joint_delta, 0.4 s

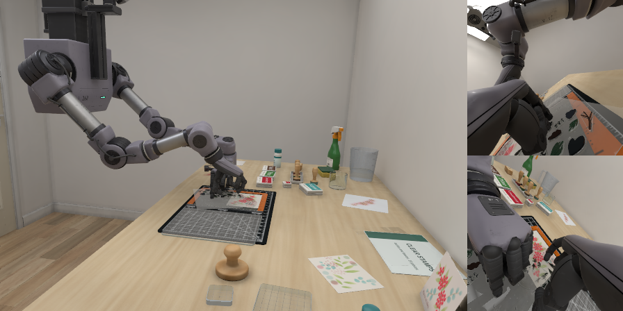R joints 33 -11 79 3 -78 -19, 644 -147 46, -1 0 -100, 92 38 -1, 32, tips 15 15 113, 24 80 114, 5 45 63, -12 44 56, -28 40 51. L joints 45 -14 40 66 -78 -91, 583 -110 21, 0 -62 -78, 0 78 -62, 0, tips 21 -44 81, 21 -50 126, 5 -44 75, -11 -40 66, -27 -38 60. Torso joints 591. Base. Camera 794 -1192 400, -13 97 -20, 99 14 3

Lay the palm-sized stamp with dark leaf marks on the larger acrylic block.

R496503509503494499485t505521493i498477491m500500500r500500500l500500500 L493496499491507496500t501501499i500502499r500500500l500500501 T499 B500500500
